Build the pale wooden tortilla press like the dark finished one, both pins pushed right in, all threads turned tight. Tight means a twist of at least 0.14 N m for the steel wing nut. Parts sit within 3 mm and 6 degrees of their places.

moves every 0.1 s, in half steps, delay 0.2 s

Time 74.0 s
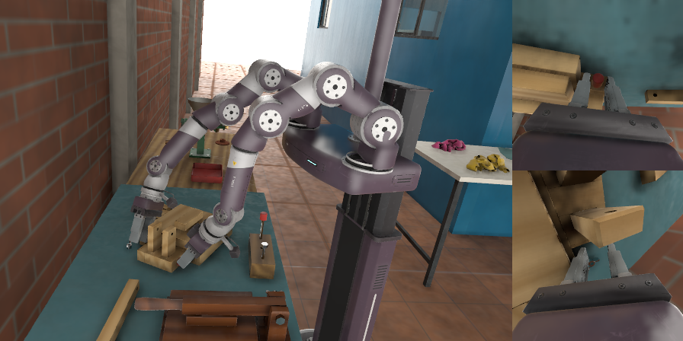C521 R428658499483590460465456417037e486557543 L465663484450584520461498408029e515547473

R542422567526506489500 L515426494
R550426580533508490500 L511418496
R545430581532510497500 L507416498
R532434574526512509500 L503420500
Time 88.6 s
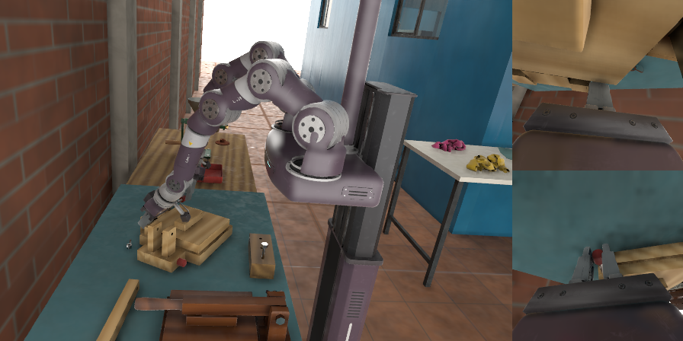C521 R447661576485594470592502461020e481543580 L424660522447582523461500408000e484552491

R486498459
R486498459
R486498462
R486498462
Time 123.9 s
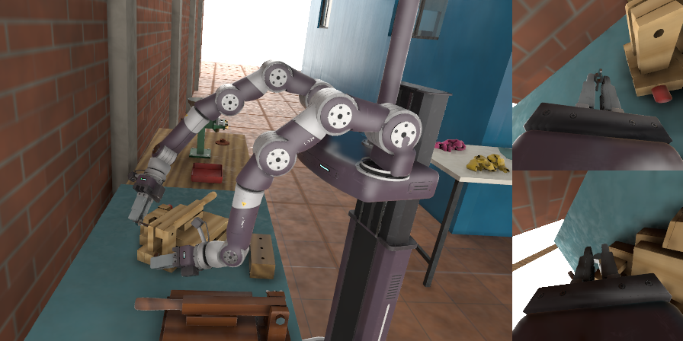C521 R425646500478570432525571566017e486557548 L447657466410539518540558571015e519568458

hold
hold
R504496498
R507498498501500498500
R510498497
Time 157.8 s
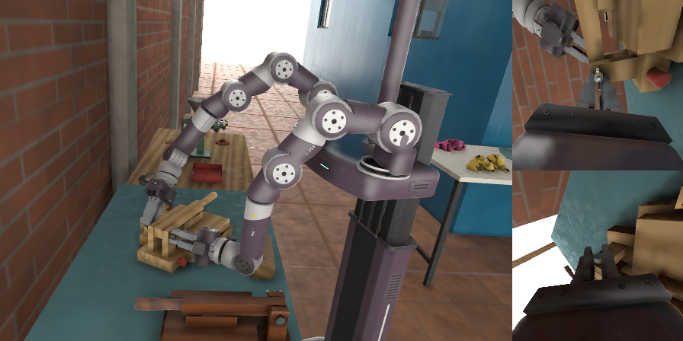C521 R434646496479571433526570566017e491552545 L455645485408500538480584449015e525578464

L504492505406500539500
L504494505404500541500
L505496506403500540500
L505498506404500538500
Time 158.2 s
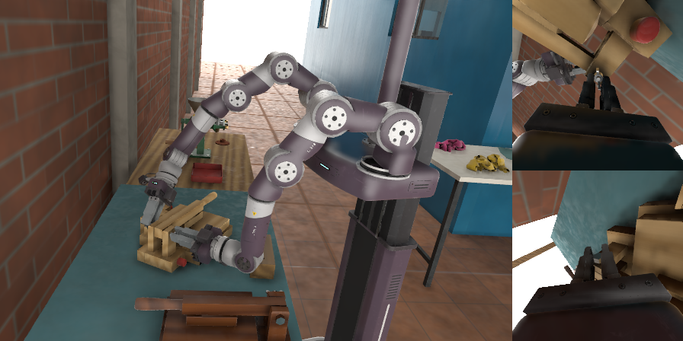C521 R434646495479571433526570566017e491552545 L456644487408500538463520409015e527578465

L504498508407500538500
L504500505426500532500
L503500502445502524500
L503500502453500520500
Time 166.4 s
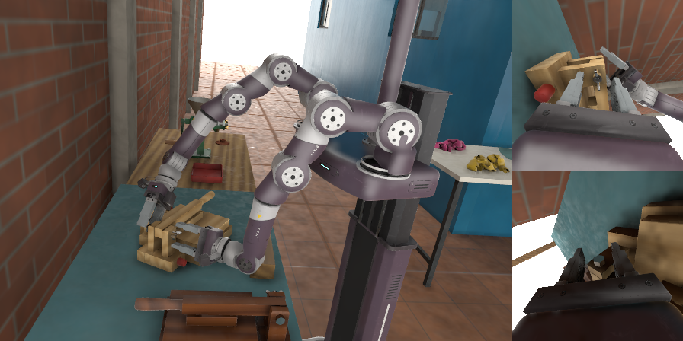C521 R434648494479570432525572565049e491555544 L457646489408500538513406531050e531581467

R502484511 L518494493
R504474518 L526486489
R508464526502496501500 L528462489
R510458533505490506500 L526436492
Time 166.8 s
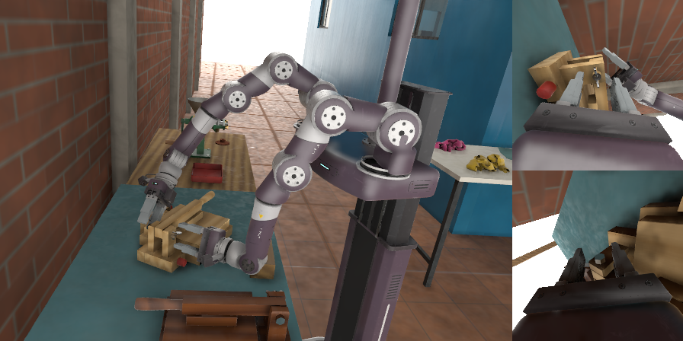C521 R434645496479570432525572565049e491552546 L460645488408500538513406531050e532579466

R522458537511476516500 L518414496
R534460538518462523500 L508404499
R543466540523448532500 L503430500
R550474540528438539500 L500464500
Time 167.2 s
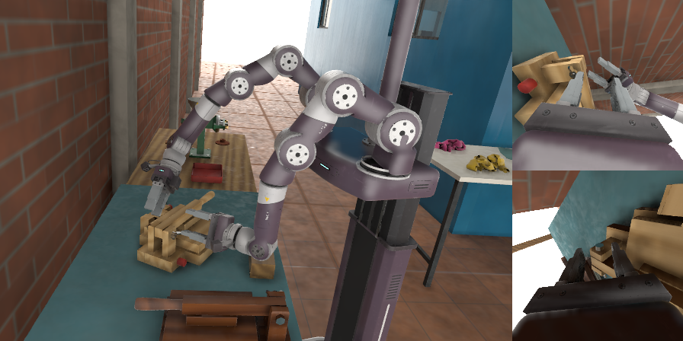C521 R438636504482573434505567574049e493541550 L464629486408501538512406531050e531561465

R553482542530434543500 L498494499
R553488542530432543500 L500510500
R552496541532432541500 L503510500
R550504543532432541500 L503504500
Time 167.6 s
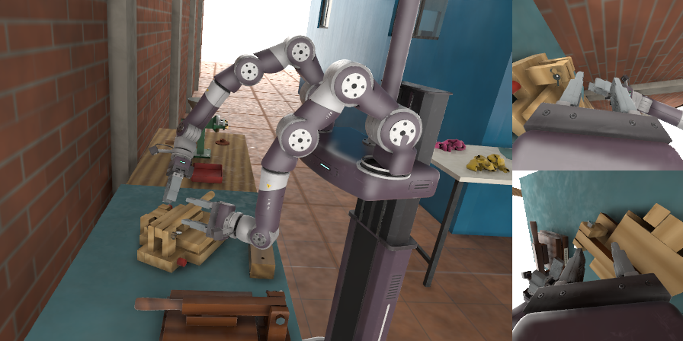C521 R449632514486582445450543575049e501531552 L463626486408500538513406531050e531559465

R546508539528438539500
R542510534525446534500e532488504
R529510524519462524500
R519508514512476514500
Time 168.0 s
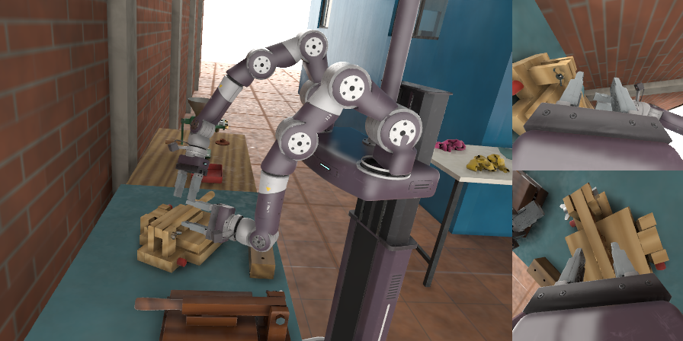C521 R459633523484589457413508548049e509527553 L464627486408500538513406531050e531560465

R511504506505488506500
hold
hold
R503506500
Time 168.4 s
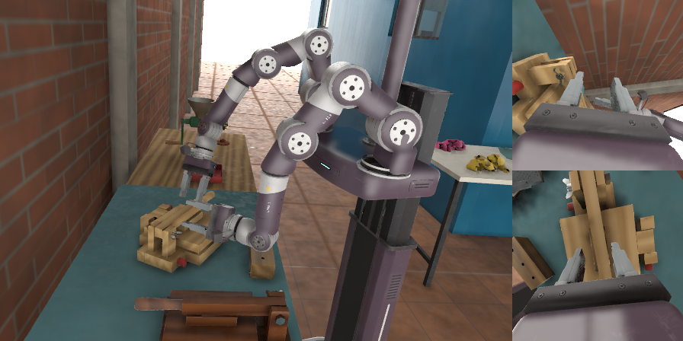C521 R461635525482590460408499539049e512527553 L463627486408500538513406531050e531560465

R503514502502498501500
R503524502
R502534501502498501500
R502536501
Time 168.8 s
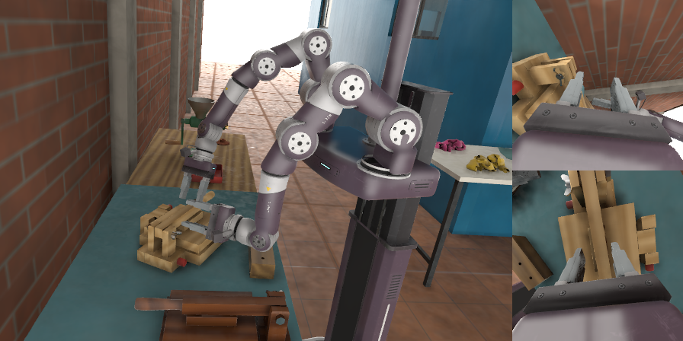C521 R461638525482590460407498538049e511529553 L464627486408500538513406531050e531560465

R503528502
R503518502
R502510501
hold
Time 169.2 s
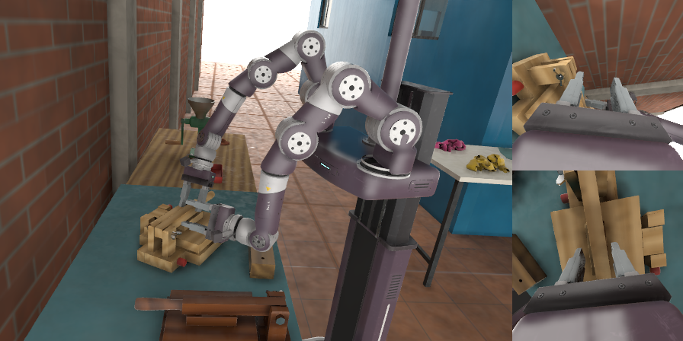C521 R461645525483590461407498537049e509535553 L463627486408500538513406531050e531560465

hold
hold
R502498497500498500473
hold
hold
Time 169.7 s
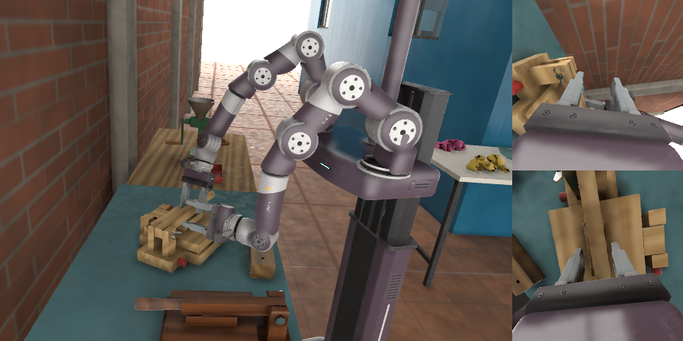C521 R461645525482590461407498537048e509536553 L463627486408500538513406531050e531560465

hold
hold
hold
R503498500502500501517 L511492496
L524484491
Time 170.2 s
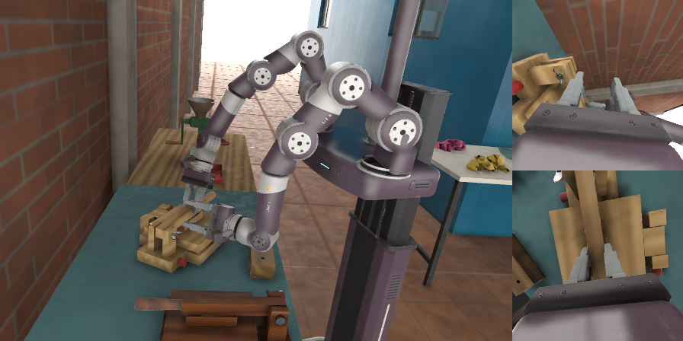C521 R461645525483590460407498537027e509536553 L463627486408500538513406531050e531560465

R501494498 L538478486
R501488498 L544472485
R503474500 L536476485
R504460501 L527482490
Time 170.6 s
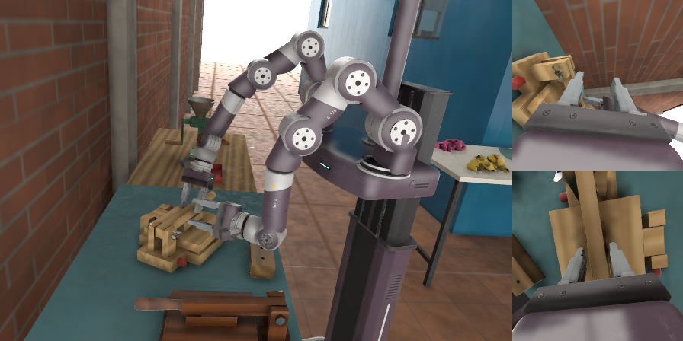C521 R460644525482590461407498537044e509535553 L470622484408500538512406531050e534554462

R504440505 L516490495
R507424510
R509418514
R510422517
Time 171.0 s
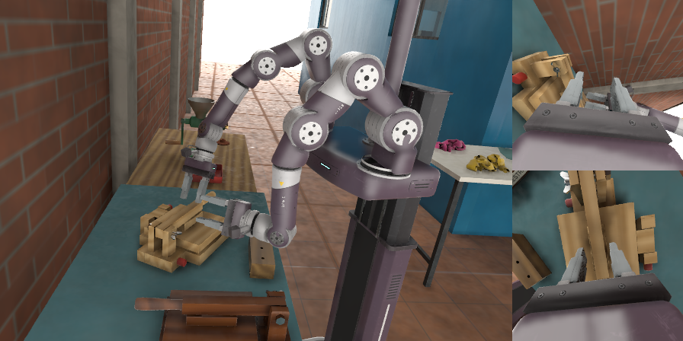C521 R461634526482590461407497537044e511528553 L474620482408500538513406531050e535552461

R508442513
R506462509
R504482505
hold
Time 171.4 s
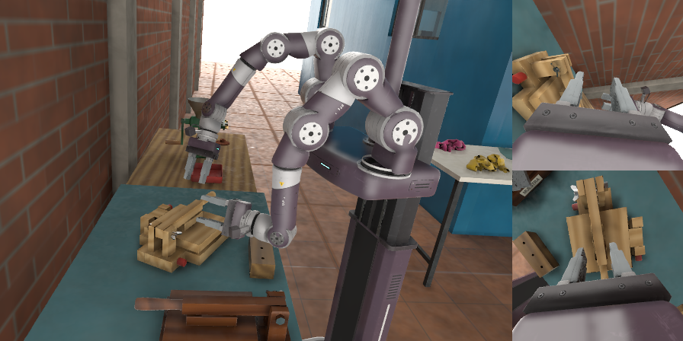C521 R463619529482590461407497537044e517513556 L474620482408500538513406531050e535552460

hold
hold
hold
hold
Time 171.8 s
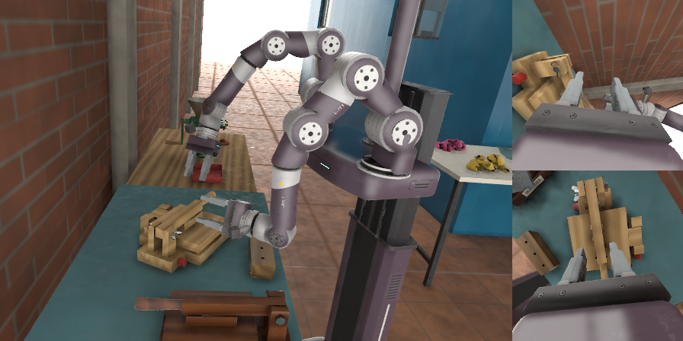C521 R463619529482590461407497537044e517513556 L474620482408500538513406531050e535552460

hold
hold
hold
hold
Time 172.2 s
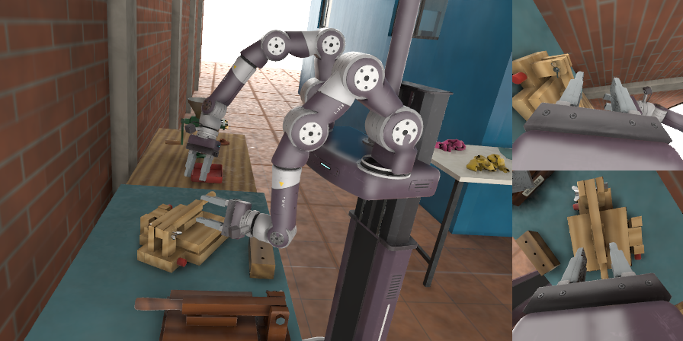C521 R463619529482590461407498537044e517513556 L474620482408500538513406531050e535552460

hold
hold
hold
hold
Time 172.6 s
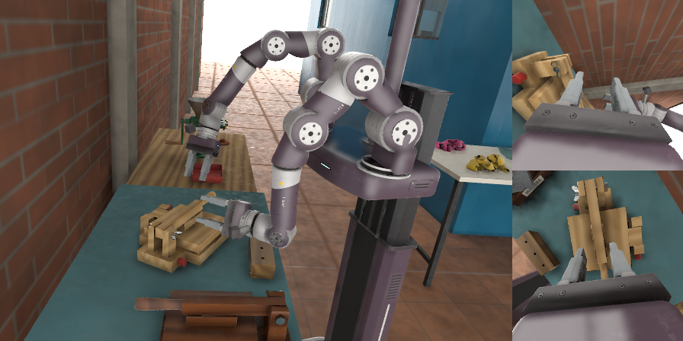C521 R463619529482590461407498537044e517513556 L474620482408500538513406531050e535552460

done
